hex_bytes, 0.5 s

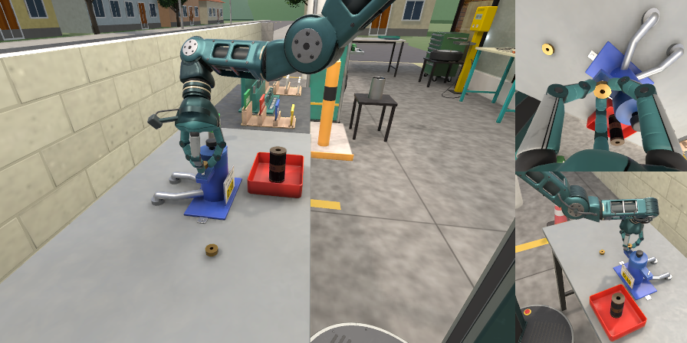R -130 311 589, 0 100 0, 3 0 100, 21, tips 0 -17 152, 18 10 152, -16 9 151. Base. Camera 461, 0 49 87, 100 -1 0

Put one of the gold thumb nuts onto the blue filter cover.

7FF8048627FD7FCCC7F488007D38178348348247D2823821800800800
